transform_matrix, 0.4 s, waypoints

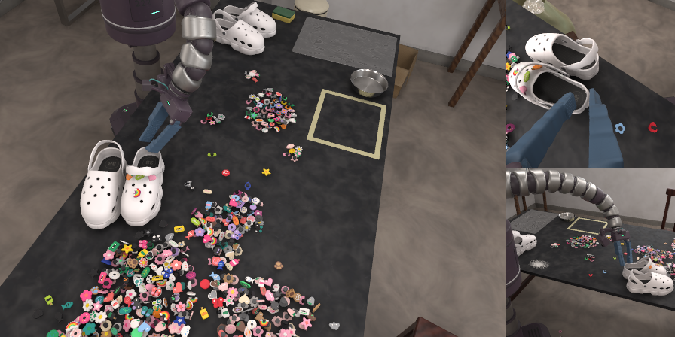R 695 -195 844, -2 -57 -82, -100 -3 5, 34. Camera 1534 -354 1733, -53 35 -77, 46 88 9
matrix: 0.054 -0.998 -0.025 0.695 -0.819 -0.030 -0.572 -0.195 0.571 0.051 -0.820 0.844; gripper: 0.034

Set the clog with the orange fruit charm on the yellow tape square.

matrix: 0.058 -0.998 -0.011 0.694 -0.819 -0.041 -0.573 -0.219 0.571 0.042 -0.820 0.806
